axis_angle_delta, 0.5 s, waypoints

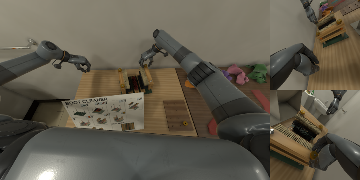R 659 -44 157, 1 0 -100, -18 98 0, 32, tips 17 22 124, 26 70 125, 6 71 125, -13 40 67. L 542 386 193, -1 1 -100, -58 82 2, 2, tips 17 -37 123, 24 -56 124, 6 -56 125, -13 -41 67. Base. Head 4 60. Camera 117 5 693, 50 3 -87, 7 -100 0

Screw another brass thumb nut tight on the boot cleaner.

right position: 0.0 -0.1 0.0; gripper: 0.9; thumb: 0.1 1.0 -0.2; index: -0.1 -1.0 -0.2; middle: 0.0 -0.8 -0.1; ring: 0.0 0.0 0.0
left position: 0.0 0.0 0.0; gripper: 0.2; thumb: 0.0 0.0 0.0; index: 0.0 0.0 0.0; middle: 0.0 -0.1 0.0; ring: 0.0 0.0 0.0
base: 0.0 0.0 0.0
